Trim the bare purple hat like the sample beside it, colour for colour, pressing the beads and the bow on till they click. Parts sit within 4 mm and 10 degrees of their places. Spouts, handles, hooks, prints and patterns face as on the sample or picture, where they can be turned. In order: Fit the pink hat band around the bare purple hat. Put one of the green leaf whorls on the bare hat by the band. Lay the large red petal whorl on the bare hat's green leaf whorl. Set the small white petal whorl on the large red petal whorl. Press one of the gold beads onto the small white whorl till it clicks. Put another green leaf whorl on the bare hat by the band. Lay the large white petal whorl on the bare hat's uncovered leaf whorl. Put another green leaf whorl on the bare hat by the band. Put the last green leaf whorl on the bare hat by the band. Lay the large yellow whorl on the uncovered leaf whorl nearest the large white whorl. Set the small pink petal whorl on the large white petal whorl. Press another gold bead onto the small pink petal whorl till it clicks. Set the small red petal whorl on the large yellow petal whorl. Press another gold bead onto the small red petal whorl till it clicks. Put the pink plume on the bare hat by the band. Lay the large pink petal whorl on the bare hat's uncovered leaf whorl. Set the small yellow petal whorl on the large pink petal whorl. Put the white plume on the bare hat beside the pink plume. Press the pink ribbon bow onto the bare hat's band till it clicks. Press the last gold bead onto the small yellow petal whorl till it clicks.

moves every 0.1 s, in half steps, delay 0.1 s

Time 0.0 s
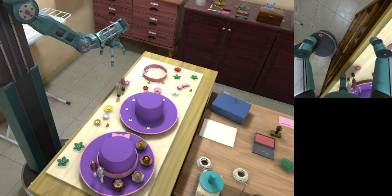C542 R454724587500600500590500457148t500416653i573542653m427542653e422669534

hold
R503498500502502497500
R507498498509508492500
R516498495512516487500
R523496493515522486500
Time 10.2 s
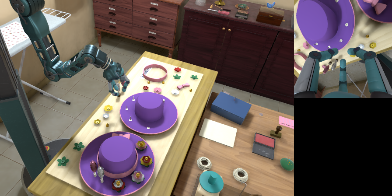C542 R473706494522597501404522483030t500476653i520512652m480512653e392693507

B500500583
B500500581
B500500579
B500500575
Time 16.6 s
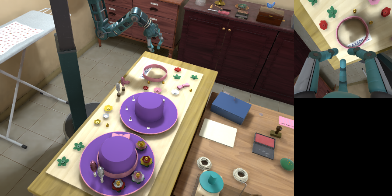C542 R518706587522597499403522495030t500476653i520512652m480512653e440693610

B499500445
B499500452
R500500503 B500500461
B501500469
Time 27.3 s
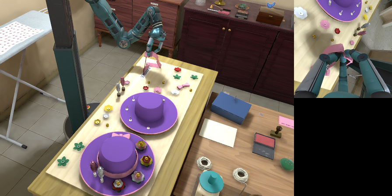C542 R512704572469580448406483529000t500493653i510506655m495503655e471706608

R502460514472500507500
R502460514474500505500
R500460513474500505500
R500460513474500505500
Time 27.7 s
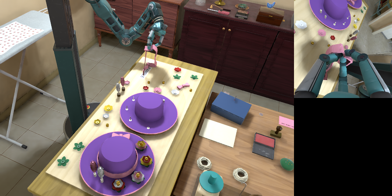C542 R512695574466567434407485533000t500493653i510506655m495503655e473705614

R502458514474500505500
R502458514474500505500
R502460514474500505500
R502466511478500503500
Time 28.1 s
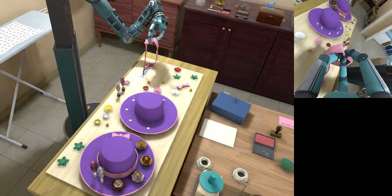C542 R513686577464551422407488535000t500493653i510506655m495503655e474704620

R501474508483500502500
R499486504490500503500
hold
hold
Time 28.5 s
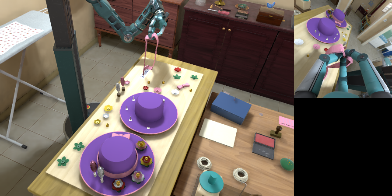C542 R513681579463542417407490536000t500493653i510506655m495503655e474703623

R500500500
hold
hold
Rt500495498i491495494m500500498
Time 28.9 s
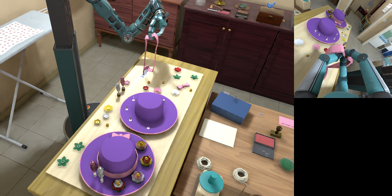C542 R513681578463542417407490536000t500493653i510506655m495503655e474703623

Rt500489498
Rt500479504m500500497
Rt500470507i490494493m503498496
Rt500470505i490494493m505497495
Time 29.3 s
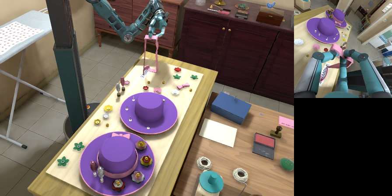C542 R513681578463542417407490536011t500478654i509505653m493504653e474703623

Rt500469502i490494493m507496494
Rt500469499m507496494
Rt500469496m508495493
Rt500469493
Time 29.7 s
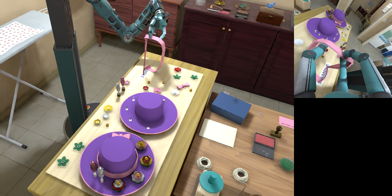C542 R513681578463542417407490536036t500440658i509505651m493504652e474703623

Rt500470489
Rt500472487
Rt500479489
Rt500486493
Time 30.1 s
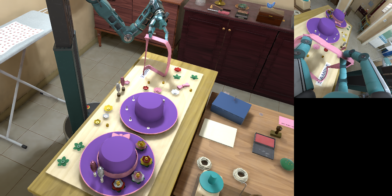C542 R513681578463542417407490536060t500404646i509505651m492504651e474703623

Rt500492496
R501500496498502499500t500493496
R502500481498504499500t500493495
R504500465500508500500
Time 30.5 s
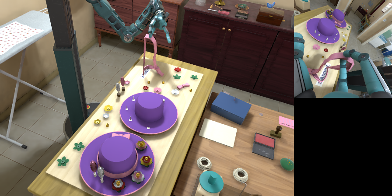C542 R513681578462541417408490537069t500391639i509505651m492504651e474703622

R506500452500514500500
R508500440500516500500
R508500426500518500500
R509500419500520500500
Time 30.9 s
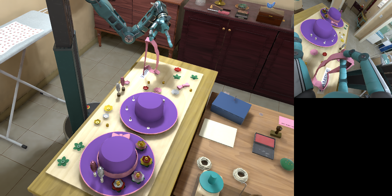C542 R514681564452541422413490548071t500387636i509505651m492504651e478701615

R510500414500522500500
R511500416500522500500
R511500416500520500500
R508500416500520500500
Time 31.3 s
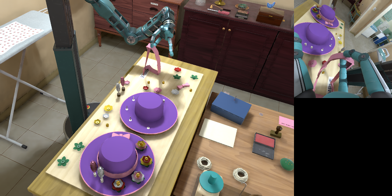C542 R515681549441541431421490561071t500387636i509505651m492504651e483697606

R508500416498522499500
R508500416500522497500
R510500417501520498500
R511502423500518500500
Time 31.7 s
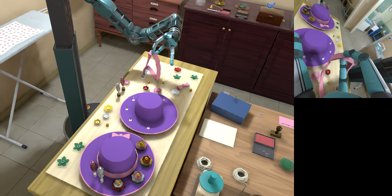C542 R517681531430541442433490573071t500387636i509505651m492504651e489689595

R510504434500516500500
R506506449500512500500
R503506462498508499500
R502506474498506499500
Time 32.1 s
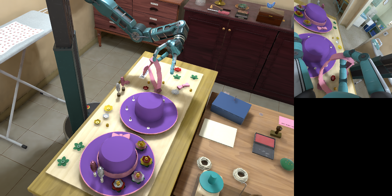C542 R518682518423541450442489581071t500387636i509505651m492504651e494679585

hold
hold
hold
R500500500
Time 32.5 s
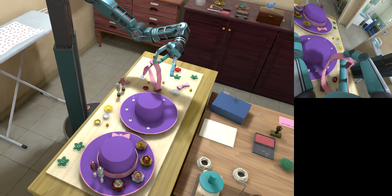C542 R518683515423541452443490582071t500387636i509505651m492504651e494676582

R500500500
hold
hold
hold
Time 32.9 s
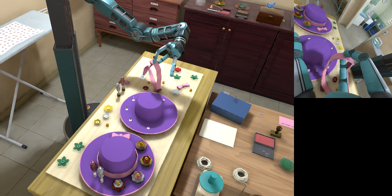C542 R518683515423541451443490582071t500387636i509505651m492504651e494676582

hold
hold
hold
hold
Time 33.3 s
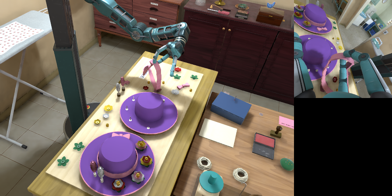C542 R518683515423541451443490582071t500387636i509505651m492504651e494676582

R494492488500496500500
R488482476497492500500
R481472465494490501500
R477468460492488501500
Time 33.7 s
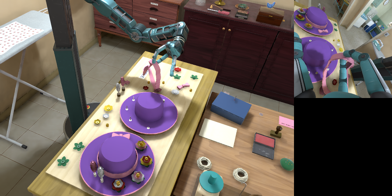C542 R517680512425540448440491580071t500387636i509505651m492504651e493678582

R477466457492486501500
R478466456492486501500
R479466454493486502500
R483470452494484501500
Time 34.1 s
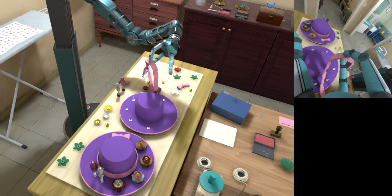C542 R512673502430536438433495574071t500387636i509505651m492504651e489681579

R496478452494480498500
R508488453496480499500
R517494458496480499500
R519498462497480498500
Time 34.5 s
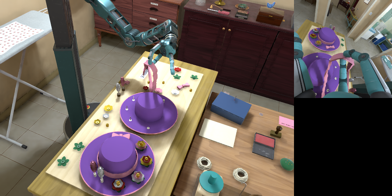C542 R512669492439534428423498564071t500387636i509505651m492504651e486683575

R517500470500484497500
R511500478500490497500
R506500489498494499500
hold
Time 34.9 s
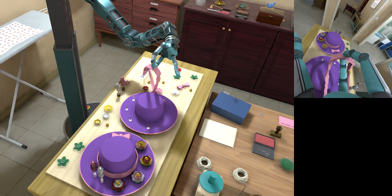C542 R515669485448535422417500556071t500387636i509505651m492504651e484683572

hold
hold
hold
hold
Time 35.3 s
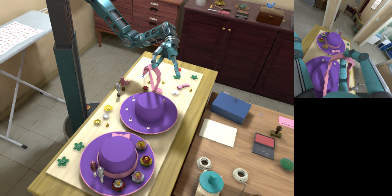C542 R515669485448534422417500555071t500387636i509505651m492504651e484683572

hold
hold
hold
hold
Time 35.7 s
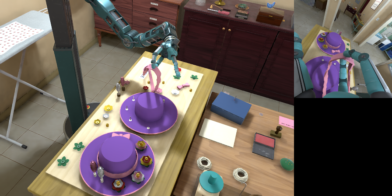C542 R515669485448534422417500555071t500387636i509505651m492504651e484683572

R512508497503496500500
R524520491504494498500
R535530487504492498500
R542534484504488498500
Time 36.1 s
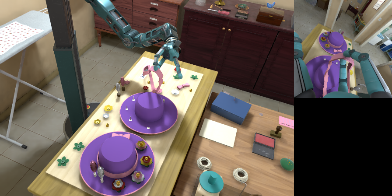C542 R519672484450536421415499553071t500387636i509505651m492504651e484682572

R545536484505486496500
R543538483506488495500
R536540479509488494500
R528544476513488492500
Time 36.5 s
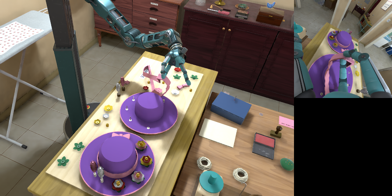C542 R528680480458540419411499545071t500387636i509505651m492504651e485680571

R519542475516490492500
R513542477519492492500
R508542476519492492500
R507540475519492492500
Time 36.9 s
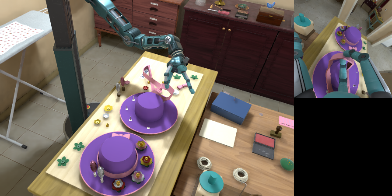C542 R532690475466553422408499539071t500387636i509505651m492504651e485677567

R502544474519490492500
R496544472519490492500
R489546469518488493500
R485548466516488495500
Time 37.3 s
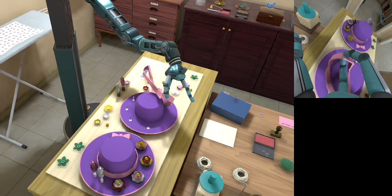C542 R532699469475565428406500533071t500387636i509505651m492504651e483674561

R483550467516488495500
R480548467516486495500
R473544469516486495500
R466542472518488496500
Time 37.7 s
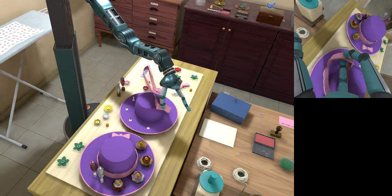C542 R528710462484574434403499524071t500387636i509505651m492504651e478672555

R458538476518488496500
R454534478516488495500
R450532480517490498500
R449530484518492499500
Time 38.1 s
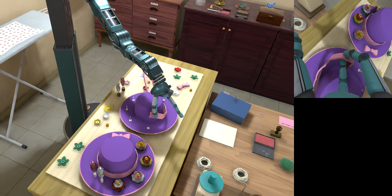C542 R520719457491582443401500515071t500387636i509505651m492504651e471670548

R453526492520496497500
R457522500521500496500
R462514504520506497500
R465510506520508497500
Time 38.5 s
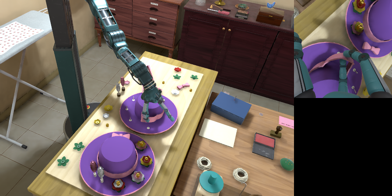C542 R510724456494589455401500513071t500387636i509505651m492504651e465667543

R467510510520510497500
R467510510520510497500
R470510510520510497500
R472508511518512496500
